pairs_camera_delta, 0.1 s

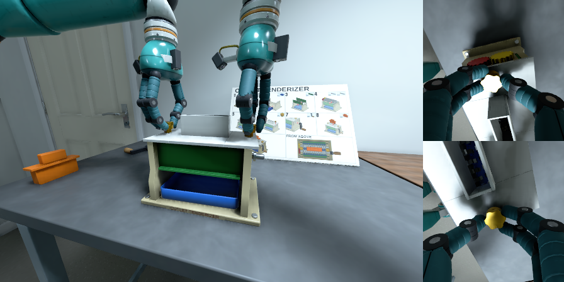R 73 -30 260, -1 97 24, 51 -20 83, 16, tips 0 -17 145, 12 18 147, -12 14 146. L -97 -42 308, -1 97 24, 51 -21 83, 15, tips 0 16 145, 12 -14 146, -12 -18 146. Base. Head 29 14. Camera 188, 0 -97 -24

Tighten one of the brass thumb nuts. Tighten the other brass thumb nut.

R: position x=-2 y=-1 z=+0 rotation rx=-0.5 ry=+25.7 rz=+6.4 grip=-15 thumb thumb_x=+0 thumb_y=+15 thumb_z=-6 index index_x=+0 index_y=-13 index_z=-5 middle middle_x=+0 middle_y=-6 middle_z=-2 | L: position x=+1 y=-1 z=+0 rotation rx=+0.0 ry=+25.2 rz=+6.3 grip=-14 thumb thumb_x=+0 thumb_y=-16 thumb_z=-7 index index_x=+0 index_y=+10 index_z=-4 middle middle_x=+0 middle_y=+14 middle_z=-5 | base forward=+0 left=+0 turn_left=+0.0
